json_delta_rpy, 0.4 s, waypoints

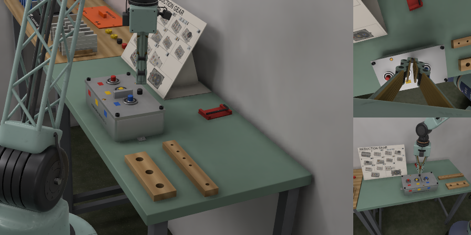R 532 -458 146, 0 0 -100, -94 35 0, 8. Base. Camera -1006 161 869, 80 -39 -46, -41 -91 5

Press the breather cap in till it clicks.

{"arm": {"position": {"x": -23.5, "y": 20.2, "z": 87.6}, "rotation": {"roll": 0.9, "pitch": 0.0, "yaw": 0.0}, "grip": 0.39}, "base": {"forward": -0.1, "left": 0.0, "turn_left": 0.0}}
